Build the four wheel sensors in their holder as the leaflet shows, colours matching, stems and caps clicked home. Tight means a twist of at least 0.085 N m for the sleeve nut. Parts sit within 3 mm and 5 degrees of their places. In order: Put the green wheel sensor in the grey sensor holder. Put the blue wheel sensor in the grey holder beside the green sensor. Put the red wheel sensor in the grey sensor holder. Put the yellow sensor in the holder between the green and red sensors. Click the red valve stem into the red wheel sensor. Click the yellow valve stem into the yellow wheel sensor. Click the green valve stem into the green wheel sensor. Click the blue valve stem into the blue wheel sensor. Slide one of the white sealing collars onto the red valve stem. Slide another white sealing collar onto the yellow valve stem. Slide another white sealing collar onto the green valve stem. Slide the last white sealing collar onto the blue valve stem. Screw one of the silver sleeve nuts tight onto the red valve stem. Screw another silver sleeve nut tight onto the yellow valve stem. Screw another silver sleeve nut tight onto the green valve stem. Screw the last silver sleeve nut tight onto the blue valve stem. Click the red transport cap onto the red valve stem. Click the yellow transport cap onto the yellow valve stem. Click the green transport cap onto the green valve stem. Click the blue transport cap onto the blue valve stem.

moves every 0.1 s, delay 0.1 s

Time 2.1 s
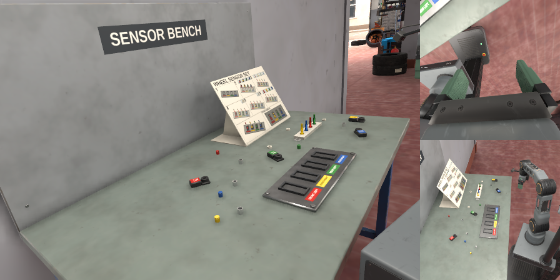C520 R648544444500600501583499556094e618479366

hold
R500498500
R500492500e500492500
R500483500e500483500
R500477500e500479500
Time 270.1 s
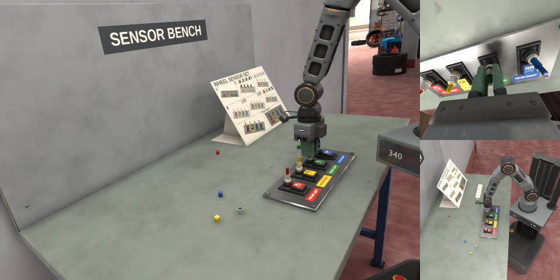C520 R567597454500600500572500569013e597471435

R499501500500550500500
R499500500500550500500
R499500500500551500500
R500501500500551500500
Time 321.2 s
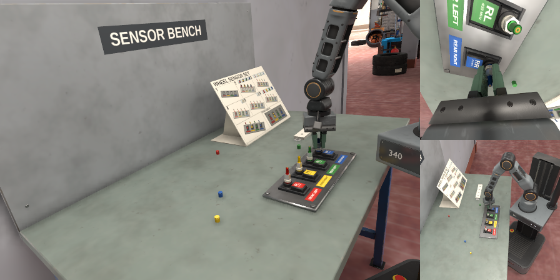C520 R580598470499600501405499530013e604471444

R500500500500552500500
R500500500500553500500
R500500500500553500500
R499500500500552500500
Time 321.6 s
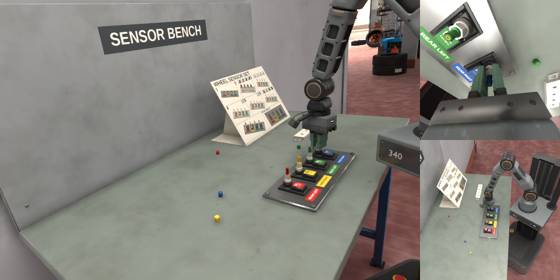C520 R580598470499600501455499589013e604471444

R499500500500550500500
R500500500500538500500
R500500500500525500500
R500500500500518500500
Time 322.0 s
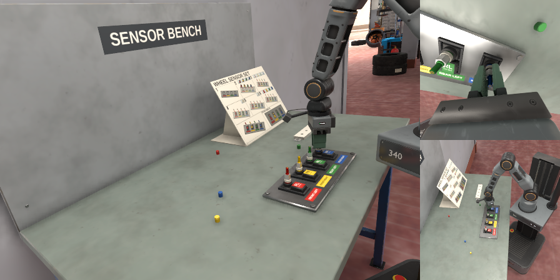C520 R580598470500600501519499598013e604471444

R499500500500517500500
R499500500500517500500
R500500500500520501500
R500500500500532501500
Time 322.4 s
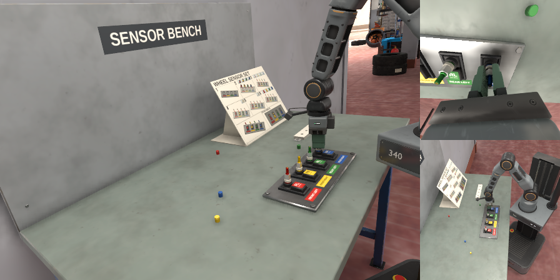C520 R580598470500600501545499589013e604471444

R500500500500545500500
R499500500500551500500
R499500500500553500500
R500500500500553501500
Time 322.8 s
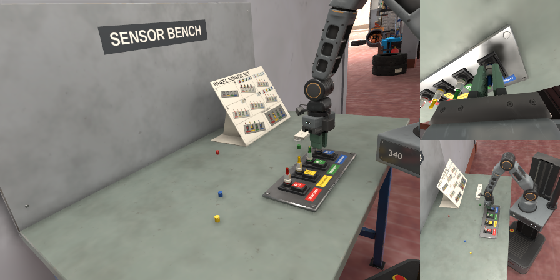C520 R580598470500600501592500540013e604471444

R500500500500552501500
R500500500500552500500
R499500500500553500500
R499500500500553500500
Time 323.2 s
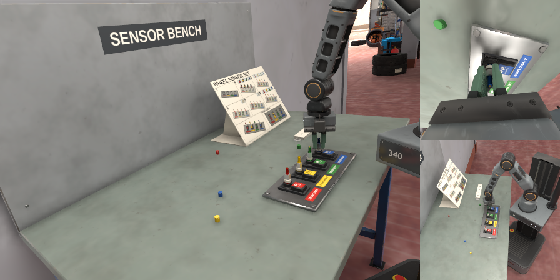C520 R580598470500600501592501462013e604471444

R500500500500552500500
R500500500500552501500
R500500500500553501500
R500500500500553500500
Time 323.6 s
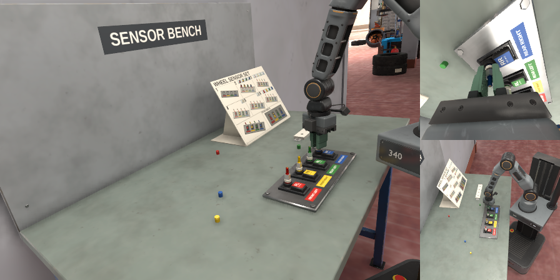C520 R580598470499600501545501411013e604471444

R500500500500553500500
R500500500500553500500
R500500500500548500510
R500500500500530500500
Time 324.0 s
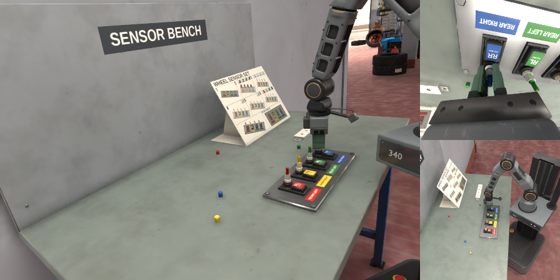C520 R580598470499600501457500410013e604471444

hold
hold
hold
hold
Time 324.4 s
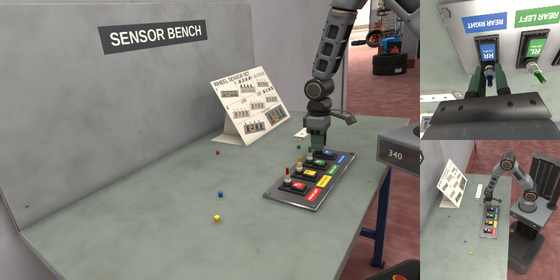C520 R580598470499600501442500418023e604471444

hold
hold
R500500500500478500500
R500500500500456500500
R500500500500449500500
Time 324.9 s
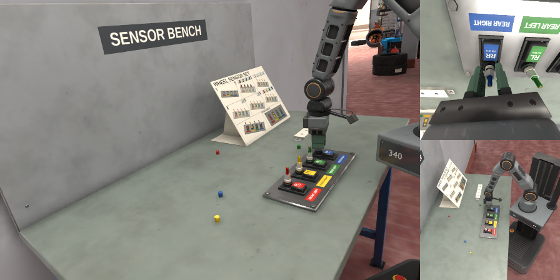C520 R580598470499600501455500411023e604471444

R500500500500448500500
R500500500500447500500
R500500500500447500500
R500500500500448500500
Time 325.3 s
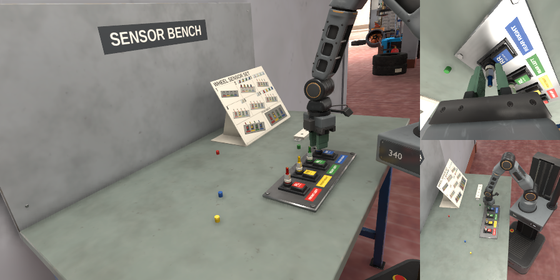C520 R580598470499600500542501409023e604471444

R500500500500448500500
R500500500500448500500
R500500500500448500500
R500500500500447500500
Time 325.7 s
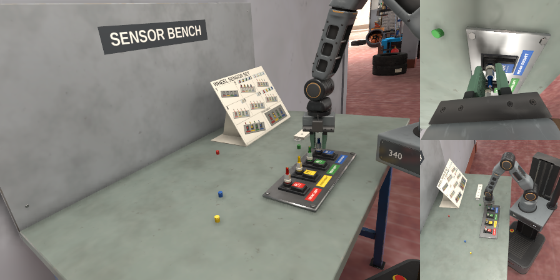C520 R580598470499600501594501467023e604471444

R500500500500447500500
R500500500500448500500
R500500500500448500500
R500500500500448500500
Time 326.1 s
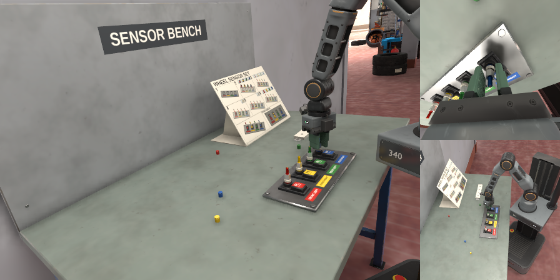C520 R580598470499600501589500545023e604471444

R500500500500448500500
R500500500500448500500
R500500500500448500500
R500500500500448500500
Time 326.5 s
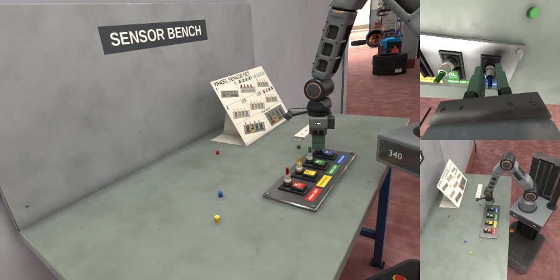C520 R580598470499600501539500592023e604471444

R500500500500448500500
R500500500500447500500
R500500500500447500500
R500500500500448500500
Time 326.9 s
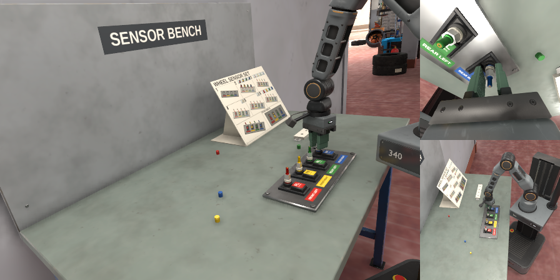C520 R580598470499600501451499587023e604471444

R500500500500448500500
R500500500500448500500
R500500500500452500500
R500500500500470500500
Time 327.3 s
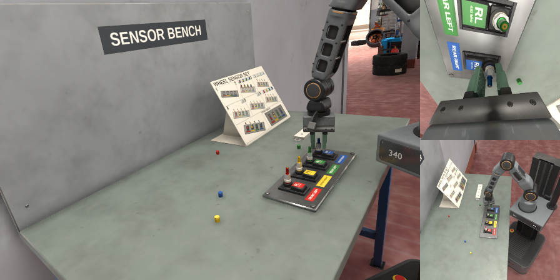C520 R580598470500600501403499526023e604471444

hold
hold
R500499500500500500477
hold
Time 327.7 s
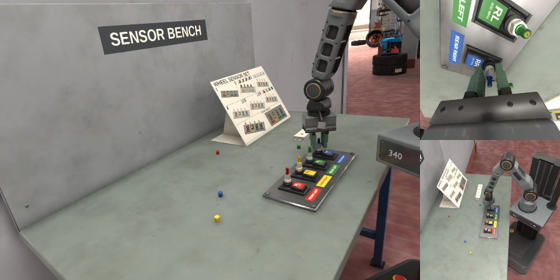C520 R580598470500600501400500509023e604471444

hold
hold
hold
hold
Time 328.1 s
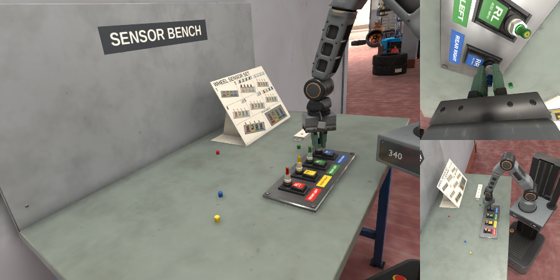C520 R580598470500600501400500509013e604471444

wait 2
R500500500500522500500
R500500500500545500500
R500501500500552500500
R499501500500552500500
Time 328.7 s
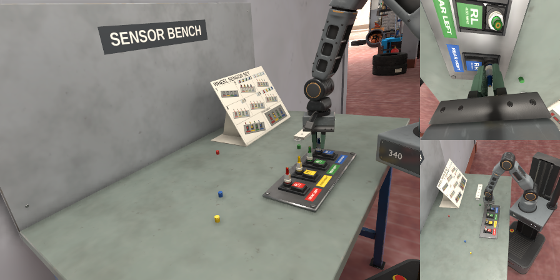C520 R580598470499600500414499550013e604471444

R499501500500552500500
R500501500500552500500
R500501500500552500500
R499501500500552500500
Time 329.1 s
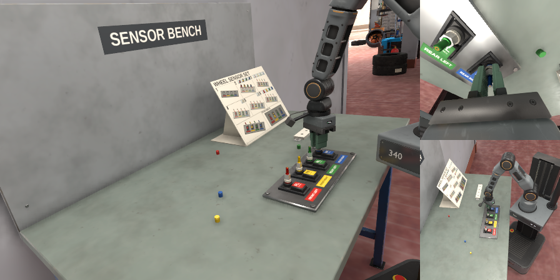C520 R580598470499600501476499597013e604471444

R499501500500552500500
R499501500500552500500
R500501500500552500500
R500501500500552500500
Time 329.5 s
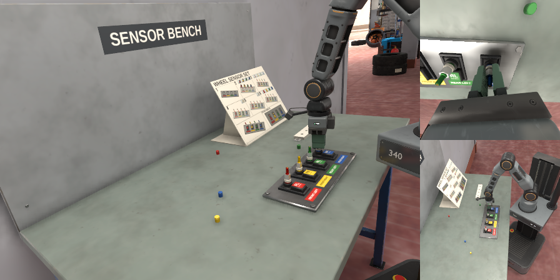C520 R580598470500600501553500585013e604471444

R500501500500552500500
R499501500500552500500
R499501500500552500500
R500501500500552500500
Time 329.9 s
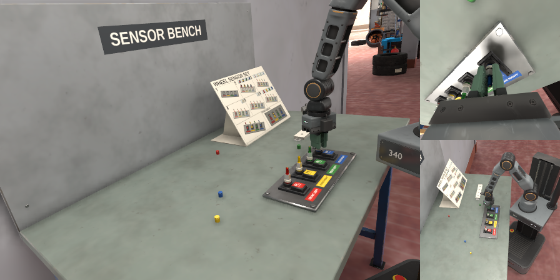C520 R580598470500600501598500520013e604471444

R500501500500552500500
R500501500500550500500
R500501500500538500500
R500501500500524500500
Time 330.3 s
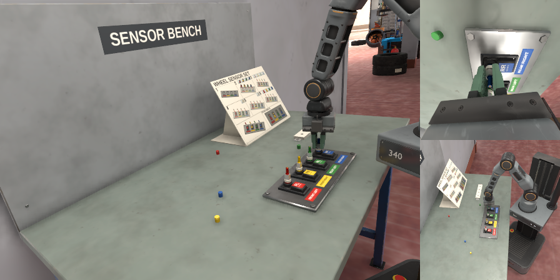C520 R580598470500600500585501448013e604471444

R500501500500518500500
R500501500500517500500
R500501500500517500500
R500501500500520500500
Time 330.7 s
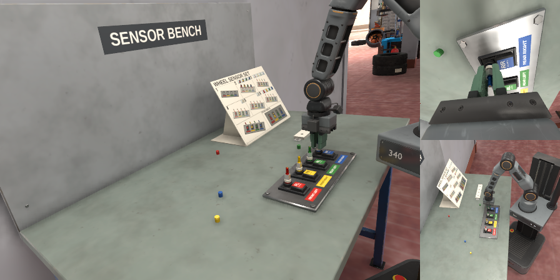C520 R580598470499600500566501425013e604471444

R500501500500532500500
R500501500500545500500
R500501500500551500500
R500501500500552500500
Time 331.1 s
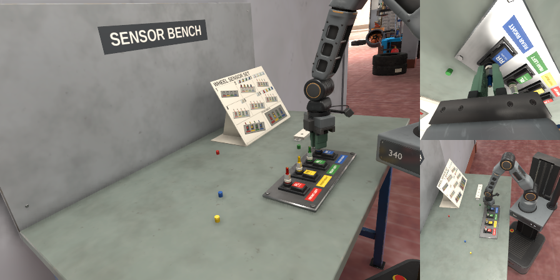C520 R580598470499600500517501401013e604471444

R500501500500552500500
R500501500500548500510
R500501500500529500500
R500501500500510500500
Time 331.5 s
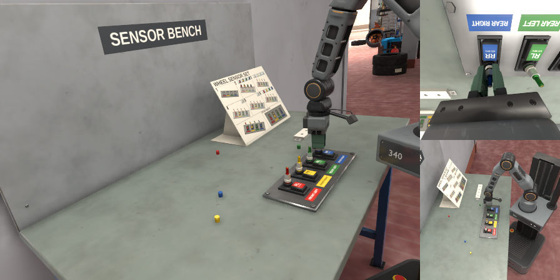C520 R580598470499600501447500415013e604471444

hold
hold
hold
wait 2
R500500500500478500500
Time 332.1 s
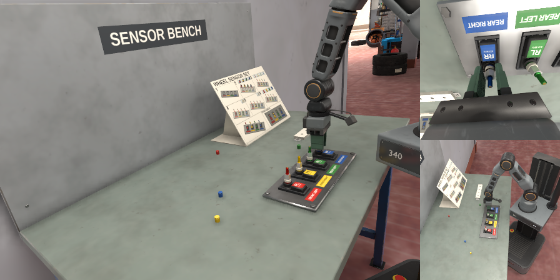C520 R580599470499600501443500418023e604471444

R500500500500455500500
R500500500500448500500
R500500500500448500500
R500500500500448500500
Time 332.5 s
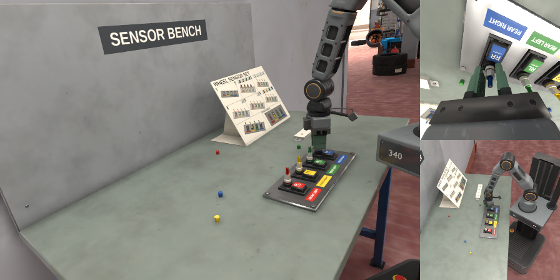C520 R580599470499600501494500400023e604471444

R500500500500448500500
R500500500500447500500
R500500500500447500500
R500500500500448500500
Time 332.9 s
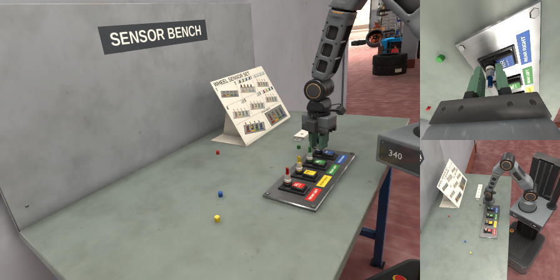C520 R580599470499600501568501426023e604471444

R500500500500448500500
R500500500500448500500
R500500500500448500500
R500500500500448500500
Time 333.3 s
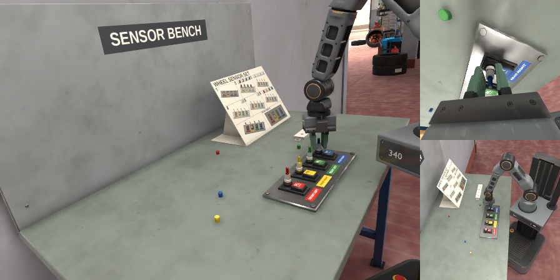C520 R580599470499600501600501498023e604471444

R500500500500448500500
R500500500500448500500
R500500500500448500500
R500500500500448500500
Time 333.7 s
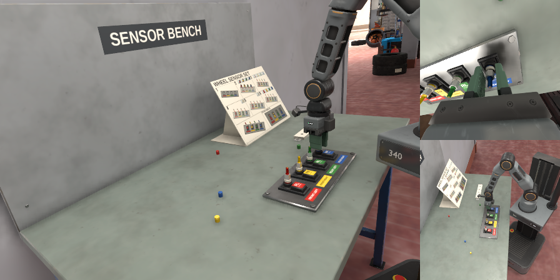C520 R580599470499600501571500571023e604471444

R500500500500448500500
R500500500500448500500
R500500500500448500500
R500500500500448500500
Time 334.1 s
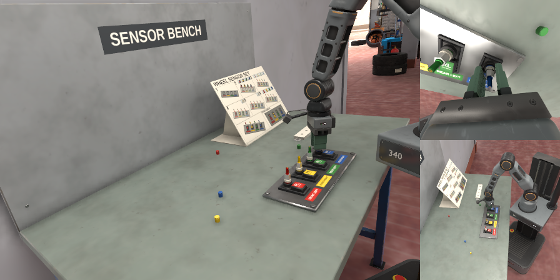C520 R580599470499600501498499600023e604471444

R500499500500447500500
R500499500501447500500
R500500500501448500500
R500500499500448500500
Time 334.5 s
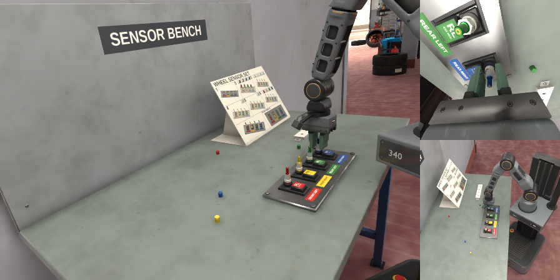C520 R580598470499600501434499575023e604471444

R500500500500451500500
R500500500500470500500
hold
hold
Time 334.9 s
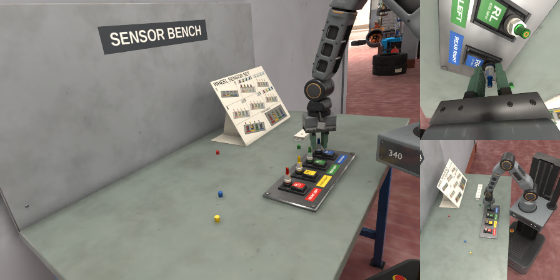C520 R580599470499600501400499508023e604471444

R500500500500500500477
hold
hold
hold
hold
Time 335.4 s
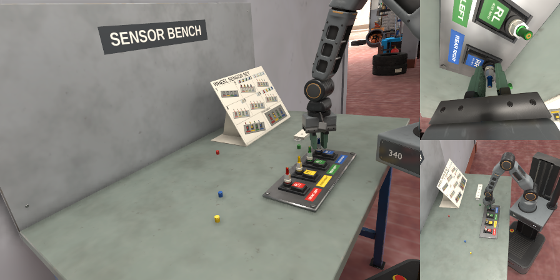C520 R580599470499600501400499507017e604471444

hold
hold
hold
R500500500500523500500
R500500500500545500500
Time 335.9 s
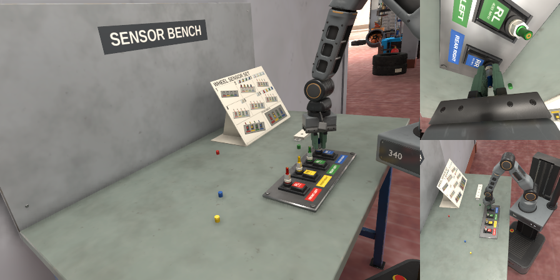C520 R580599470499600501401499512013e604471444

R500500500500552500500
R500500500500552500500
R500500500500552500500
R500500500500552500500
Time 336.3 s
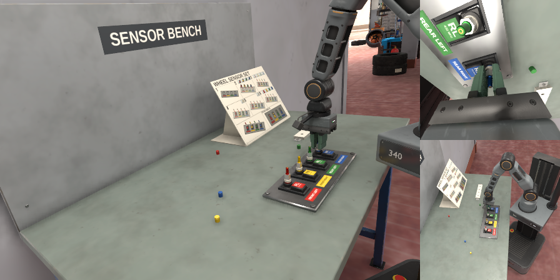C520 R580599470499600501432499573013e604471444

R500500500500552500500
R500500500500552500500
R499500500500553500500
R499500500500553500500
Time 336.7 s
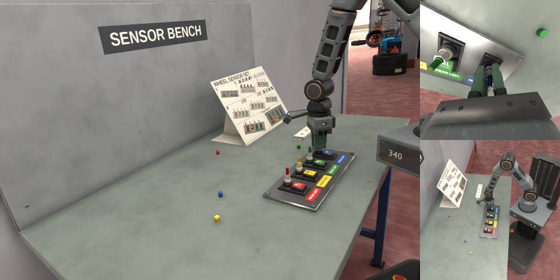C520 R580599470500600501515499599013e604471444

R500500500500552501500
R500500500500552501500
R500500500500552500500
R499500500500550500500
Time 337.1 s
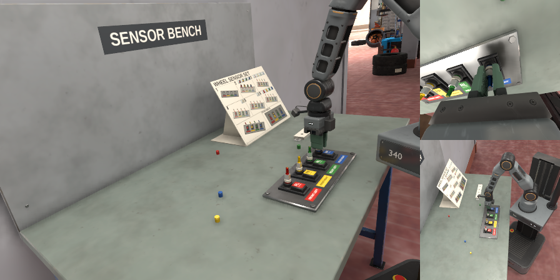C520 R580599470499600501576500565013e604471444

R499500500500538501500
R500500500500524501500
R500500500500518500500
R500500500500517500500
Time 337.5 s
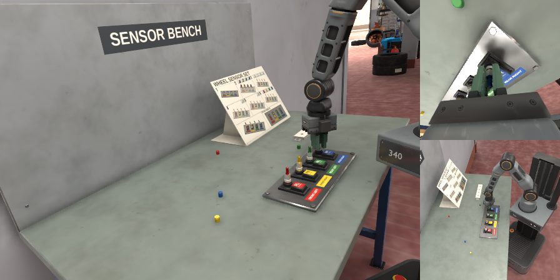C520 R580599470499600501600501510013e604471444

R500500500500517500500
R500500500500520500500
R499500500500532500500
R499500500500545500500
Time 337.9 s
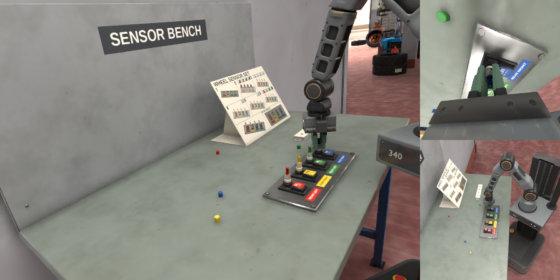C520 R580599470500600501598501478013e604471444

R500500500500551501500
R500500500500553501500
R500500500500553500500
R500501500500552500500
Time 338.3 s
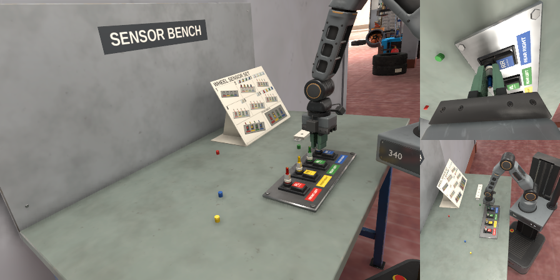C520 R580599470499600501553501415013e604471444

R500501500500552500500
R500500500500552500500
R500500500500552500500
R500501500500549500510
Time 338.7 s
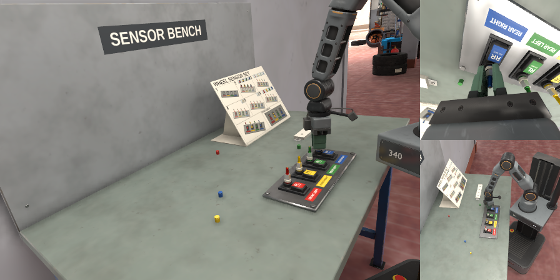C520 R580599470499600500477500403013e604471444

R500501500500530500500
R500500500500510500500
hold
hold
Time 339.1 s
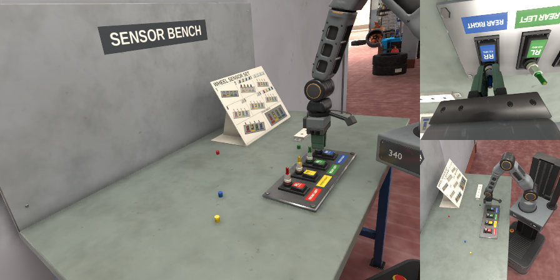C520 R580599470499600500443500418013e604471444

hold
hold
hold
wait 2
R500500500500478500500
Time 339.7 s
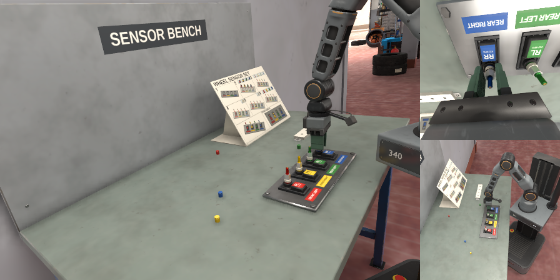C520 R580599470499600501443500418023e604471444

R500500500500455500500
R500500500500448500500
R499500500500448500500
R499500500500448500500
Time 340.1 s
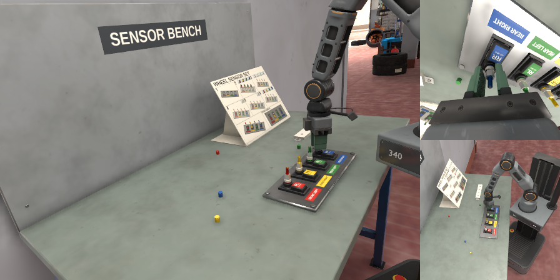C520 R580599470499600500503500400023e604472444

R500500500500448500500
R501500500500448500500
R500500500500448500500
R500500500500447500500
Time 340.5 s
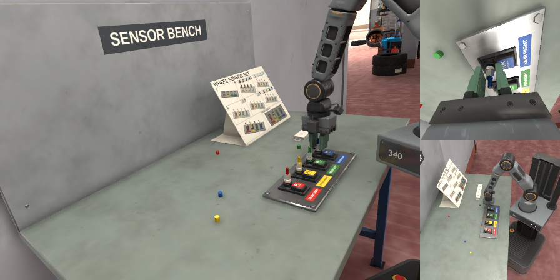C520 R580599470499600501574501433023e604472444

R500500500500448500500
R500500500500448500500
R500500500500448500500
R500500500500448500500
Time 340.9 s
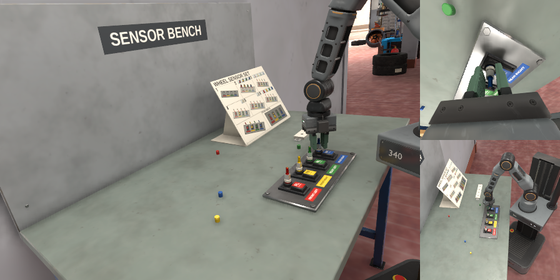C520 R580599470499600501600500507023e604472444

R500500500500448500500
R500500500500448500500
R500500500500448500500
R500500500500447500500
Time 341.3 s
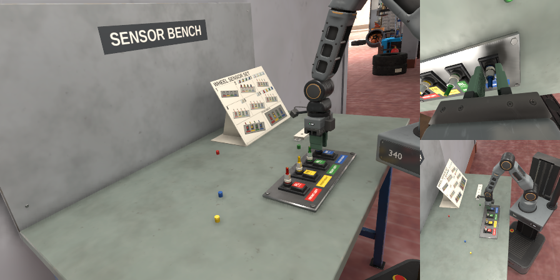C520 R580599470499600501572500570023e604472444

R500500500500447500500
R500500500500448500500
R500500500500448500500
R500500500500448500500
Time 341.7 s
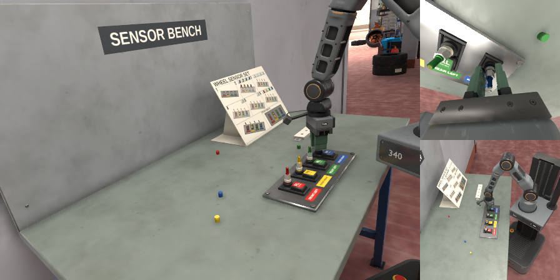C520 R580599470499600501489499599023e604472444

R500500500500448500500
R500500500500448500500
R500500500500448500500
R500500500500447500500
